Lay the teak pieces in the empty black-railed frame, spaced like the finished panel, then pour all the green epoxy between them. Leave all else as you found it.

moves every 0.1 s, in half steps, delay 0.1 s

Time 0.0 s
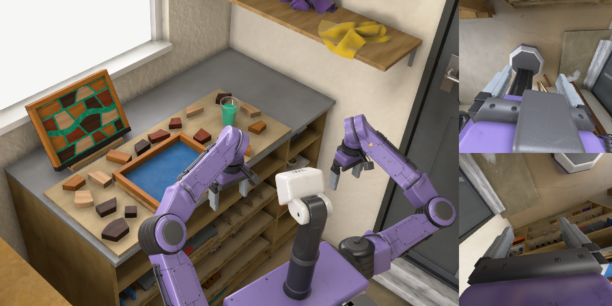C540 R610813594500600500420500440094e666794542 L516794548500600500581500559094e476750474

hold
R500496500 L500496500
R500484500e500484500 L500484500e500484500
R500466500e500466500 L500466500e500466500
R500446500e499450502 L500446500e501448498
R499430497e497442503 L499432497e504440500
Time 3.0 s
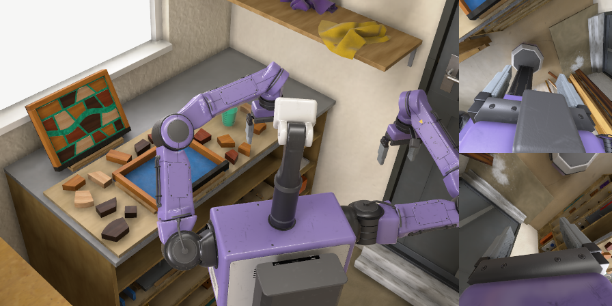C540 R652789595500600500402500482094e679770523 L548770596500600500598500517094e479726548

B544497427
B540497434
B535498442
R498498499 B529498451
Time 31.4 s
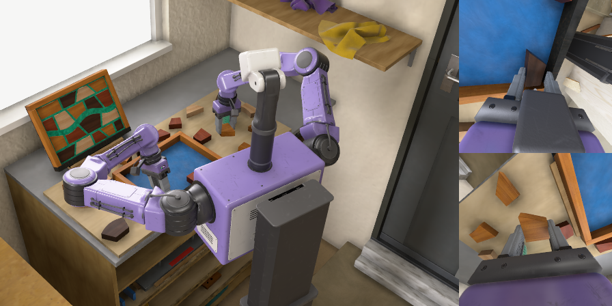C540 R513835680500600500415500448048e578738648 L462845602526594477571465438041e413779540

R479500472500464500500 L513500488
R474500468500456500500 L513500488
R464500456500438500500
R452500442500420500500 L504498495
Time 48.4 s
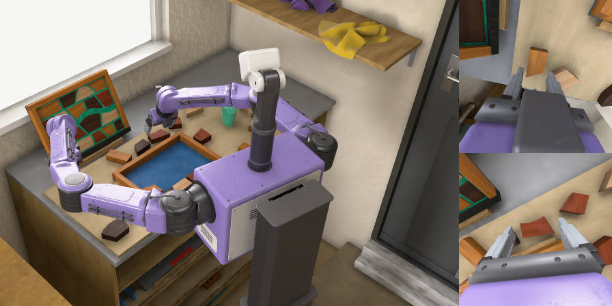C540 R450840685476590537584500555088e543774647 L382841613500600500581500441048e411778534

hold
R500514500
R500528500
R502540501
R501542503
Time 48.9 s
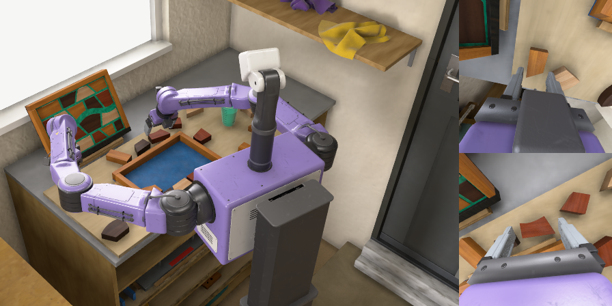C540 R449843685476590537584500555088e542776647 L383841613500600500581500441048e411778534

R500536500
R500528500 L500500500
R500518500
R500510500
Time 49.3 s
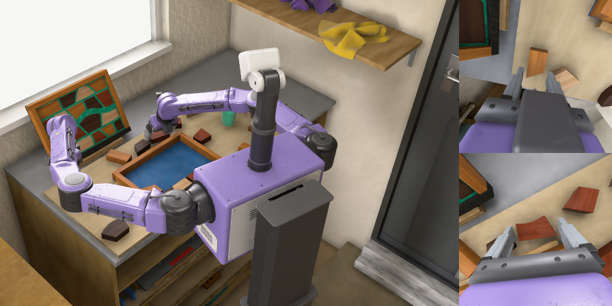C540 R449849685476590537584500555088e542778646 L382841613500600500581500441048e411778534

hold
R500502500500500500497
hold
hold
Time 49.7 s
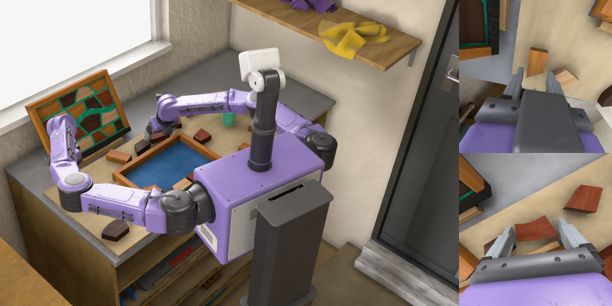C540 R449850686476590537584500555085e541778646 L382841613500600500581500441048e411778534

R500500500500500500497
hold
R502500501500500500497
hold
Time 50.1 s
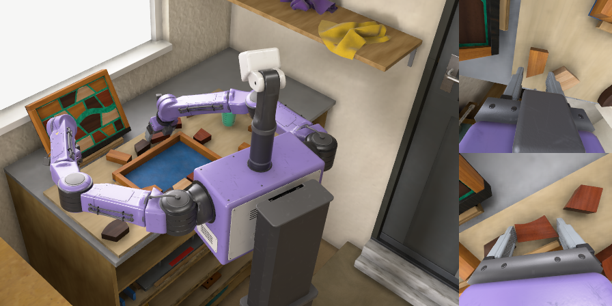C540 R449850686476590537584500555079e541778646 L382841613500600500581500441048e411778534

R503500499500500500497
hold
R500500500500500500497
hold
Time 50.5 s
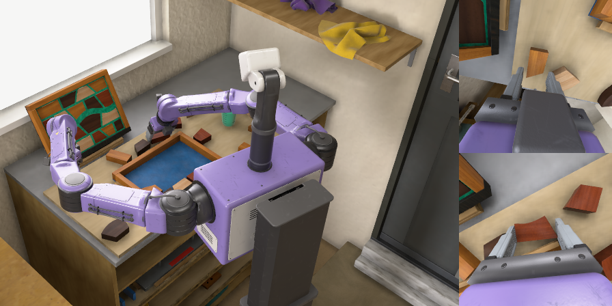C540 R450849685476590537584500555077e542778646 L382841613500600500581500441048e411778534

R500500500500500500497
R500498500
R500486500
R500470500499500502497
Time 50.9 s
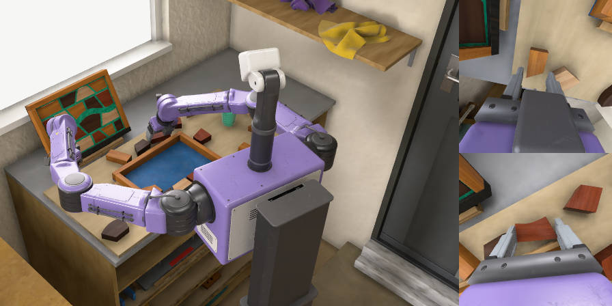C540 R449849686476590537584500555076e541778646 L382841613500600500581500441048e411778534

R500448500e512480509
R501430496500500500497
R507426477500496500500
R513432451500494500500
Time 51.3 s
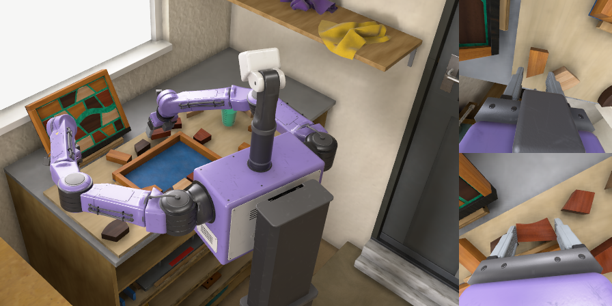C540 R450842685476590537584500555074e544774647 L382841613500600500581500441048e411778534

R525454411500488500500
R534476378500486500500e549454522
R542492351498482499500e545456518
R548500336498480499500e536462512
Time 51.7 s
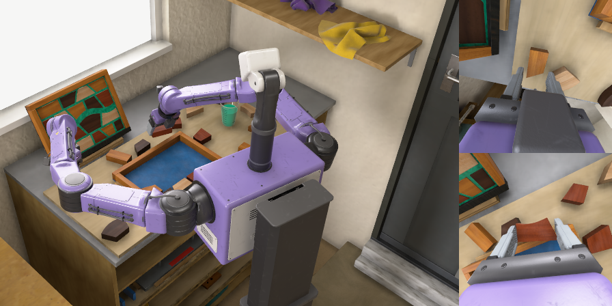C540 R453834672473589536580500560074e551766650 L382841613500600500581500441048e411778534

R548502330498478499500e524464505
R549504328499478497500e512466498
R548506332499480497500e497468490
R546512340499480497500e488474487
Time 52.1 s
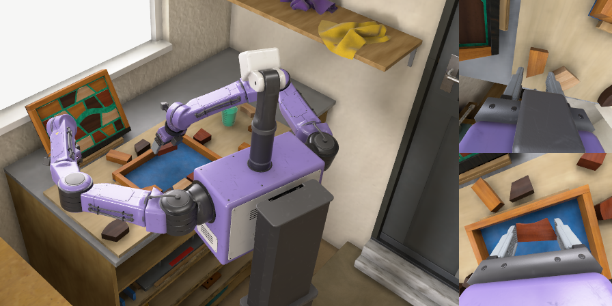C540 R460834645469590532573500569074e554760651 L382841613500600500581500441048e411778534

R539522365498484499500e482486486
R531528396498488499500e477498487
R519524436500492500500
R511516468
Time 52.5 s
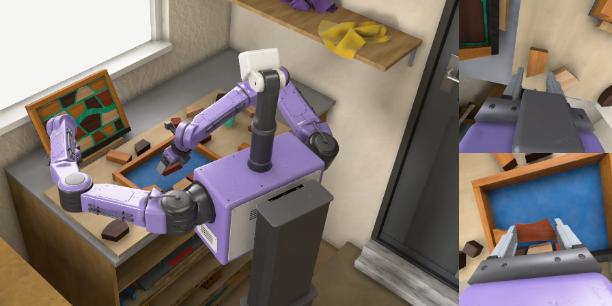C540 R466837624467590529567500574074e551758649 L382841613500600500581500441048e411778534

R504506489
hold
R501500498498500499500
hold
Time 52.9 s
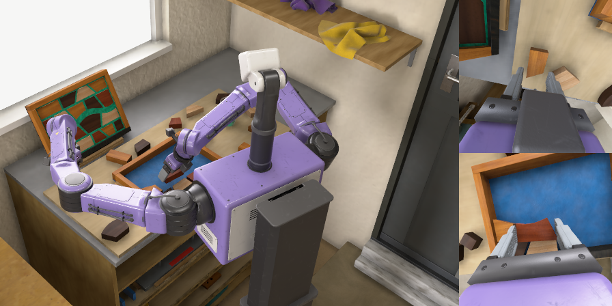C540 R467838622467590529566500575074e550758648 L382841613500600500581500441048e411778534

hold
hold
R497506503500490500500 L500514500
R494512504500482500500 L501526498
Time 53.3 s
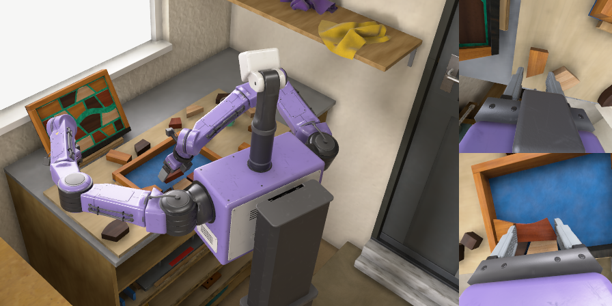C540 R466838622467590528566500575074e550758649 L382841613500600500581500441048e411778534

R492526503500480500500 L501538498
R495536502 L500538500
R497544501 L500534500
R500542500e494530504 L500526500
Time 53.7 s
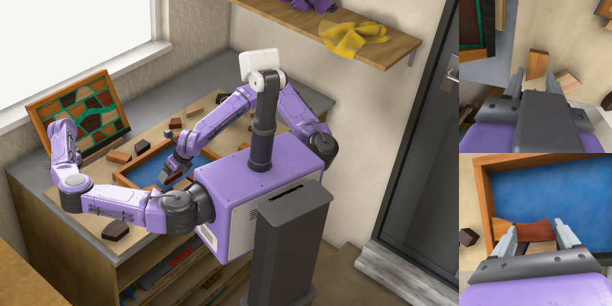C540 R465843622465590525559500581074e551762650 L382847613500600500581500441048e411780535

R500534500 L501516498
R500522500 L501510498
R502512501 L502504501
R501506498500500500503 L500502500500502500497
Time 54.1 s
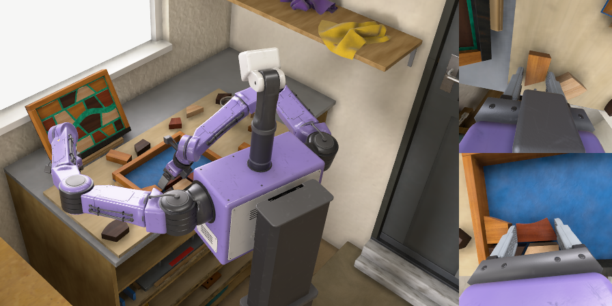C540 R465848622464590525558500581074e550765650 L382849613500600500581500441048e411781535

R501502498
L500498500500500500497
L500498500500500500497
L500498500500500500497
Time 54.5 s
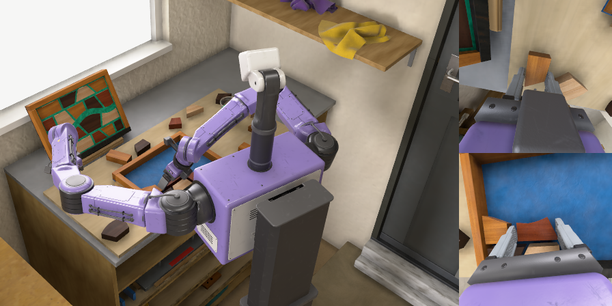C540 R465848622464590525558500581077e550765650 L382850613500600500581500441042e411781535

L500500500500500500497
L500500500500500500497
L502500501500500500497
hold
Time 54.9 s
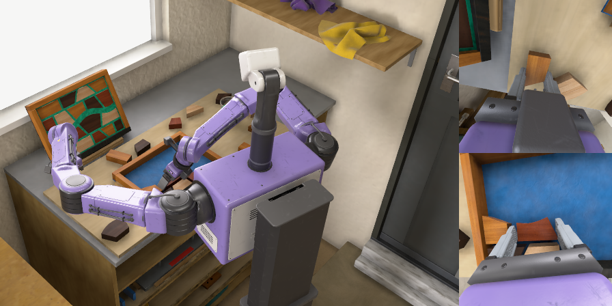C540 R465848622464590525558500581077e550765650 L382849613500600500581500441038e411781535

L502500501500500500497
R502500501498500499500 L500498500
R502498501489498489500 L500486500
R502496501477498476500 L500470500
R503494499468498466500 L500448500e497484497
R503492497462498461500 L500436500e497478492
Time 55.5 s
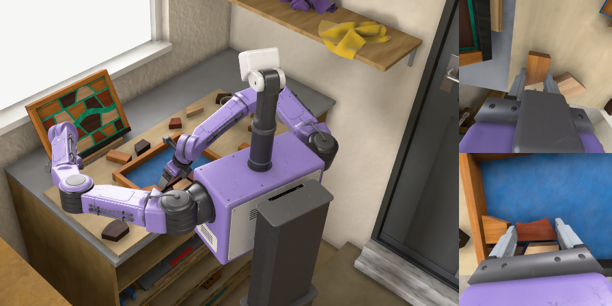C540 R466848622471594519558501582077e550765650 L382847613500600500581500441038e411779535

R504490495459498462500 L500444500e498482493
R504488495460498465500 Le499488497
R501490496469498475500
R501494496479496487500
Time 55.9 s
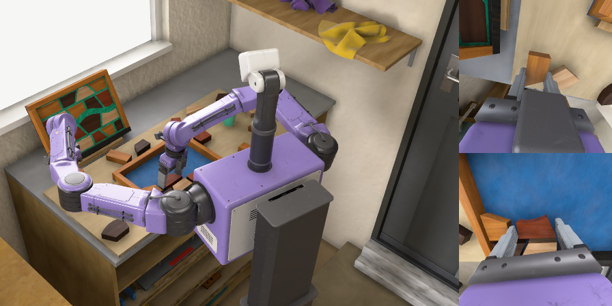C540 R466847622491600498558507581077e547769649 L382839613500600500581500441038e411777534

R507498494491480496500
R511498489496464500500
R516500487499448502500e508522507
R516500487500446500500 Le500502500
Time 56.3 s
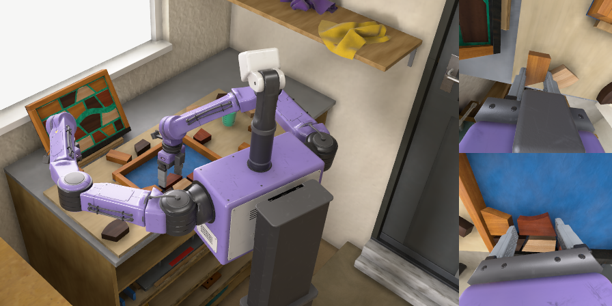C540 R467846621495599491548511587077e548771650 L382839613500600500581500441038e411777534

R513500490500460500500
R506500491
R499498491500492500500
R494500489
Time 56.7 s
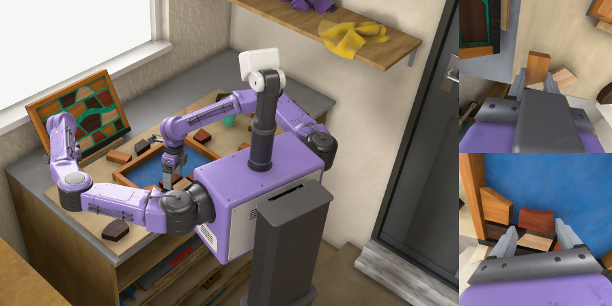C540 R469846619497599490529511595077e548773650 L382839613500600500581500441038e411777534

R491500486
R492500488
R493500491
hold
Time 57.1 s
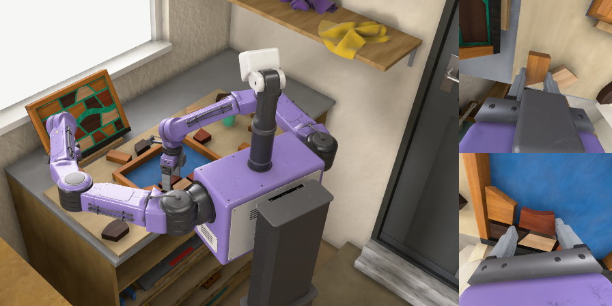C540 R467846617497599490528511595077e547773649 L382839613500600500581500441038e411777534

hold
hold
hold
R501492503 L519484512
R503484503 L542470525
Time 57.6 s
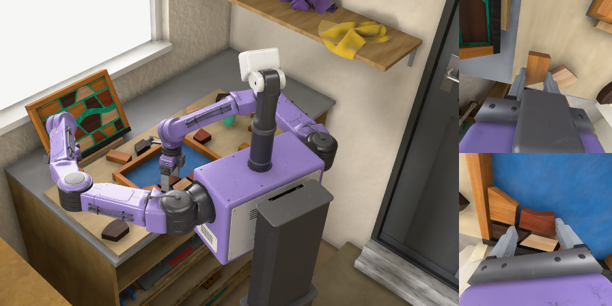C540 R467846617497599490528511595077e546773649 L382839613500600500581500441038e411777534

R502472505504500500500 L576470547499502502500
R506466507510500497500 L602480564499504502500e510490539
R522464520512502496500 L622492578e517492554
R543468539513504494497 L634498585500504500500e523496567
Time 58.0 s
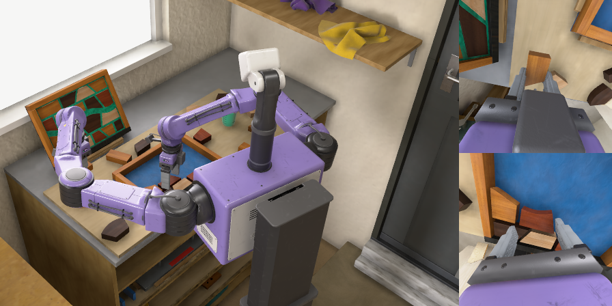C540 R468842618498600492529508596077e547769649 L394835620500600500580500440038e412775539

R575478566512510496500 L641500588e529498578
R604486591510514497500 L644498592500504500500
R628494607505518498497 L644498592500504500500
R640498614503520499500e649490542 L644498592501504498500e556496593
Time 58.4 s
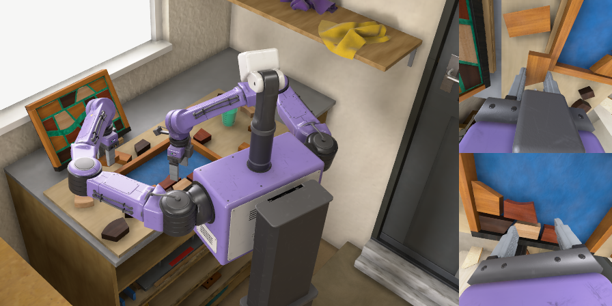C540 R479839628499600499534501594071e561764655 L416835634500600500579500439038e418774552

R645500618501520498497e660502531 L643500589501504498500e559498595
R644502620501520498500e662510519 L641500588501504498500e572502595
R646502620501520498497e662512504 L641500588500504500500e585502596
R646502620501522498500e656516491 L641500588500504500500e598504595
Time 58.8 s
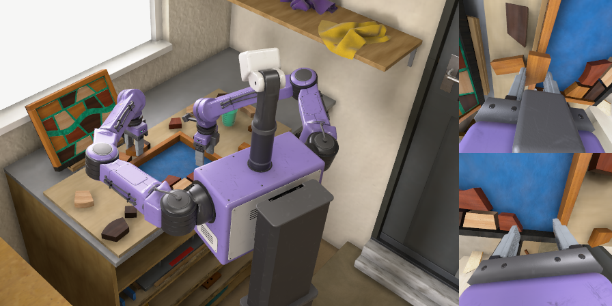C540 R502838647499600500544501590065e587765658 L439835648500600499578499437038e429774568

R643500617501520498497e646518480 L639500588502504501500e607506588
R635502610499520497500e630520472 L631504582502504501500e611510583
R614510593499516497497 L608514569
R589518570499512497500 L583524552
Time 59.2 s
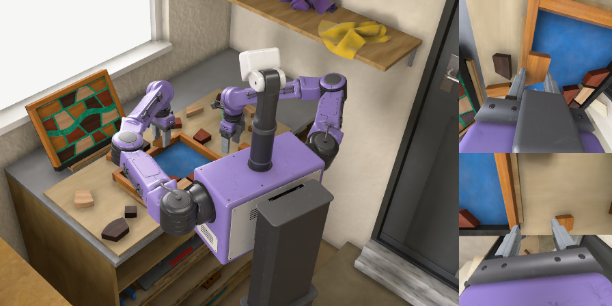C540 R524838665499600500554501584059e608768655 L461835662500600499576500435038e447775581

R554518543501508498497 L549522533503502499500
hold
R508504507501502498497
hold
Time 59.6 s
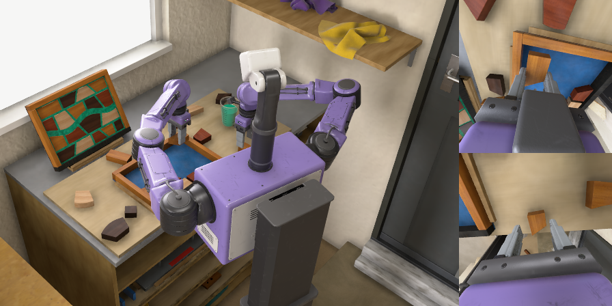C540 R533841672500600500557501582053e613769653 L470838667500600500575500434038e454777585

R500500500500500500497 L498500499500500500500
L500500500
hold
hold
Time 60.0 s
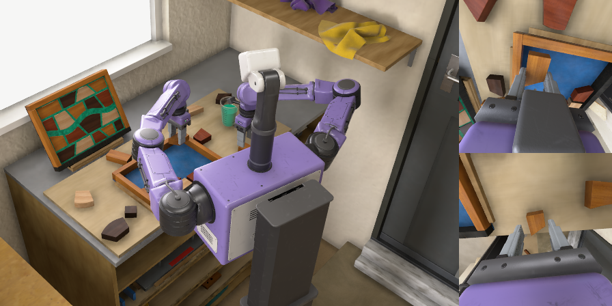C540 R533841672500600500557500582050e613769653 L469839667500600500575500434038e454777585

R501514498 L498516499
R503526497500498500500 L498530499
R505538498 L498544499
R504538500 L498544499
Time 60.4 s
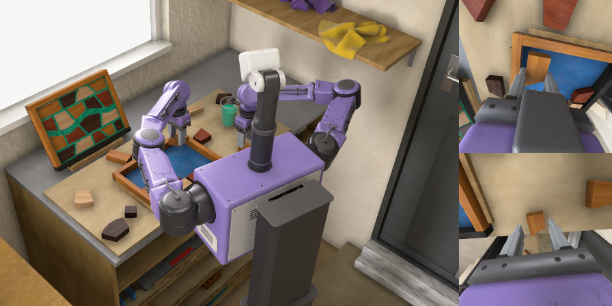C540 R533843672500600500557500582050e613770653 L469841667500600500575500434038e455779585

R502534501 L498538499
R500524500 L498530499
R499516497 L500520500
R501510498
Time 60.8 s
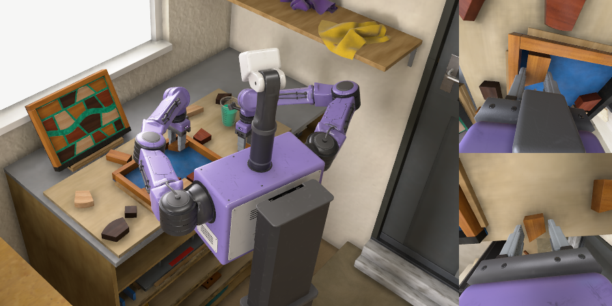C540 R534849672500600500557500582050e613772653 L469847667500600500575500434038e455781585

L502504501
R500502500500500500497 L500502500500500500503
hold
R498500499500500500497
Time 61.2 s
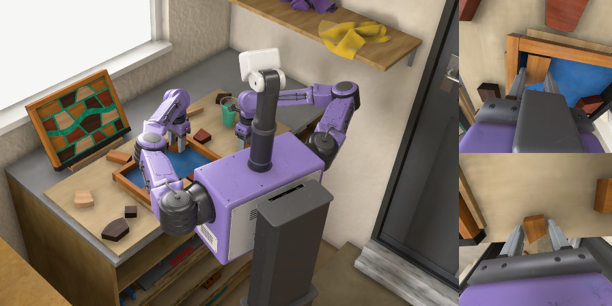C540 R534850672500600500557501582047e613772653 L469848667500600500575500434041e456782585

hold
R500500500500500500497
hold
R500500500500500500497
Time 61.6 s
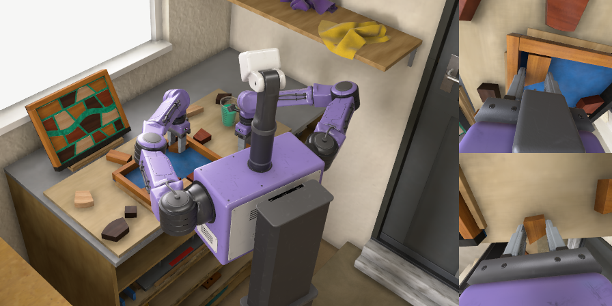C540 R533850672500600500557501582041e612772653 L469849667500600500575500434041e456782585

hold
R500500500500500500497
hold
R500496500 L500498500501500503500
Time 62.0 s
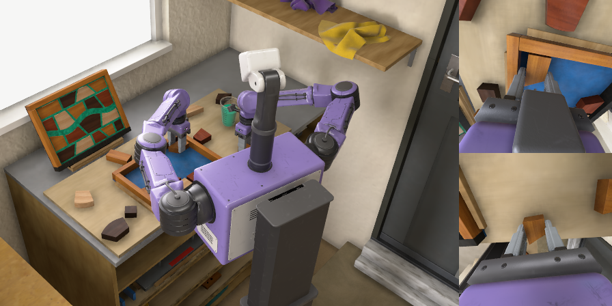C540 R534850672500600500557501582038e612772653 L469848667500600500575500434041e456782585

R500486500 L500492500510500513500e475492488
R500470500 L501484498520500525500
R501448498 L503482499530500533500
R499432497e511482494 L501484496533500537500
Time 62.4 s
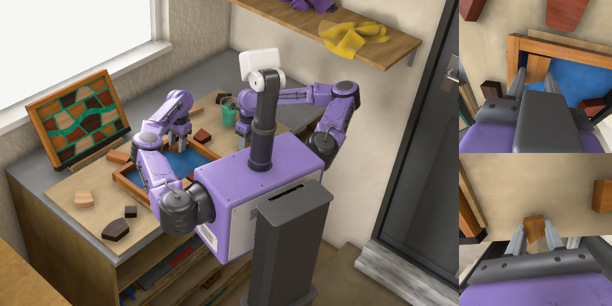C540 R534846672500600499557501582038e613771653 L469847667490599508575513435041e451779583

R499428497500502500500e511484494 L501490496529500531500
R497438497500504500500 L500494500521500523500
R493460495500508500500 L496498505512500513500
R491480494501510498500 L490500509
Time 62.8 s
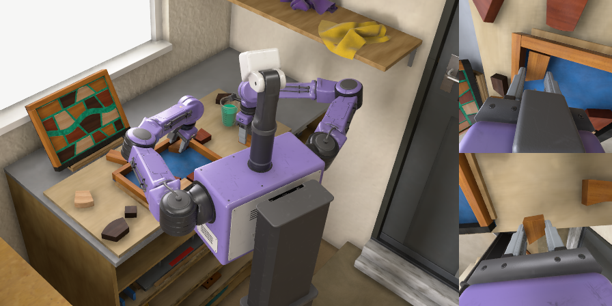C540 R533836671499600500558501581038e614768652 L469845667475594522571533438041e447774582

R488492491501512498500 L487500510
R487498489500514500500 L487500510
R486500486500518500500 L491500507
R484500485500520500500 L497498503
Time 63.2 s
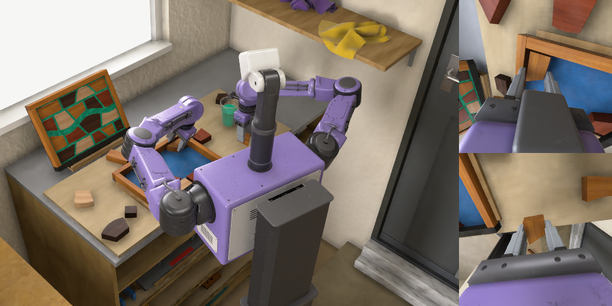C540 R531835670500600500564500577038e613767653 L467846669475594522571534438041e448775582

R483500484500524500500 L500492500
R479500483500526500500 L501484496
R476500480500528500500 L504474495494500493500
R474500479500528500500 L504468491487500484500
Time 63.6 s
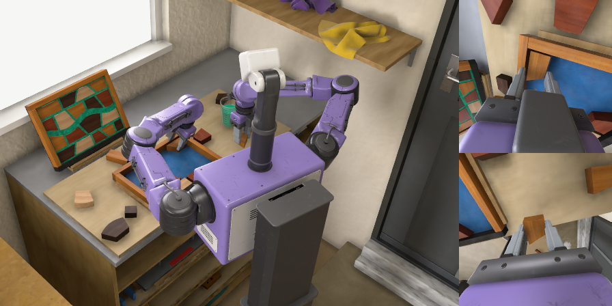C540 R528835667500600500574500567038e610766654 L467844669475594522571533438041e448773582

R475500477500532500500 L497466475483494478500e484498491
R471500476500536500500 L489470451482488474508
R459500467500548500500 L476480415482478474500
R449498456500562500500e451482511 L463490382483468472500
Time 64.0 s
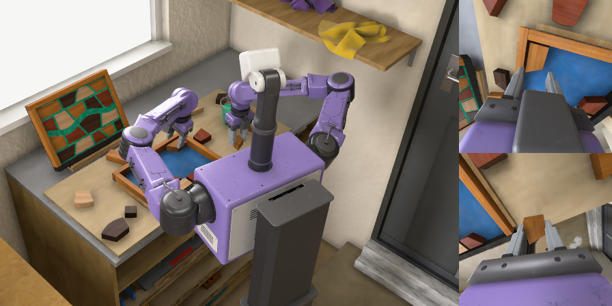C540 R524835664500600500586500551038e606763655 L466839663487598512578518440049e443772579

R437498447500574500500 L451496358482460474500
R431498440500582500500 L446500343482456476500e394480393
R429498440500586500500 L445500340486454481500e401478381
R429500440500588500500 L444502338491454490500e410480369
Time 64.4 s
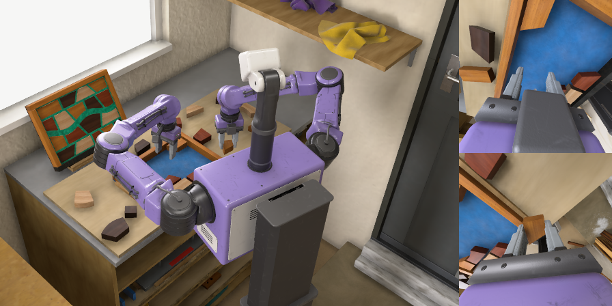C540 R513835655500600500599500511038e595759656 L458838640498600502591502458049e426768563

R431498440500588500500 L441500339495454496500e419484358
R431500440500586500500 L442502337498454499500
R433500441499584502500 L441500339498454499500
R436506444499580502500e419470483 L441502339498454499500
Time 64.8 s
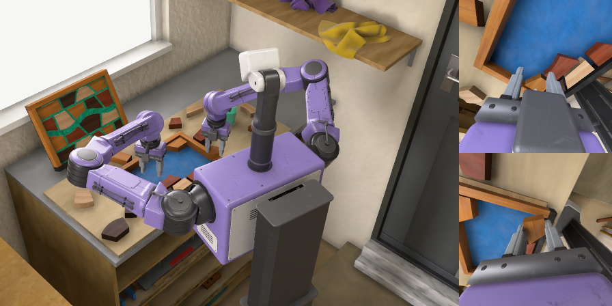C540 R502835646500600500593500464038e581753655 L448838615500600501598501482049e413766540

R445514454499568502500e431482485 L444502344498454499500
R458522464500552500500e442494488 L449504353498456499500
R474520479500532500500 L458510378498464499500
L469518406498472499500
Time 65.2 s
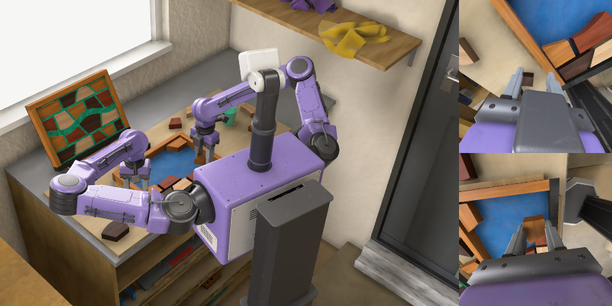C540 R494838639500600500577500436038e571751653 L439839591500600501600500505049e410767514

R497504497 L481518441
hold
L497506490497496501500
hold
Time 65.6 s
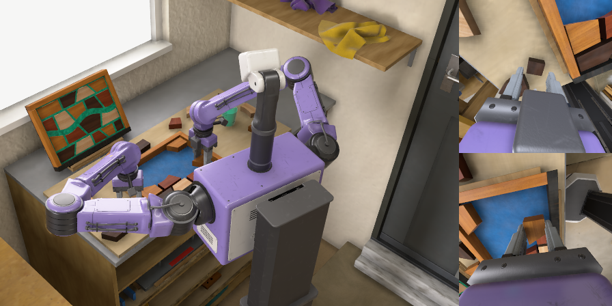C540 R494838639500600500575500434038e570751653 L437841584500600501599500513049e410770506

L500500500
hold
R500508500 L500506500500502500500
R502524501 L500520500500506500500
R504538501 L499532502
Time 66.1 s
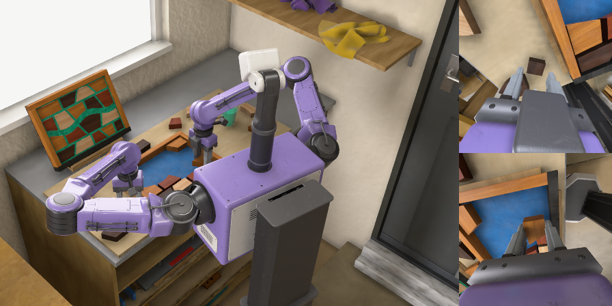C540 R494839639500600500576500434038e570751653 L437841584500600500599500513049e410770507

R502546501 L499538502
R502542501 L500536500500502500500
R500534500 L503530499
R500524500 L503522499
